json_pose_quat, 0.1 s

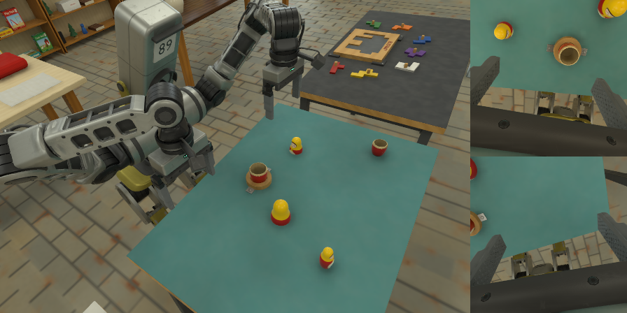R 377 -143 257, 0 0 -100, 0 -100 0, 110. L 380 197 279, 0 0 -100, 0 -100 0, 110. Base. Camera 763 -354 730, -54 49 -69, 74 67 -10
{"right": {"position": [0.377, -0.143, 0.257], "rotation": [0.000, -1.000, 0.000, 0.000], "gripper": 0.110}, "left": {"position": [0.380, 0.197, 0.279], "rotation": [0.000, 1.000, 0.000, -0.001], "gripper": 0.110}, "base": [0.000, 0.000, 0.000]}

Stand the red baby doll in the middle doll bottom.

{"right": {"position": [0.377, -0.144, 0.257]}, "left": {"position": [0.380, 0.196, 0.279]}, "base": [0.003, 0.000, -0.112]}
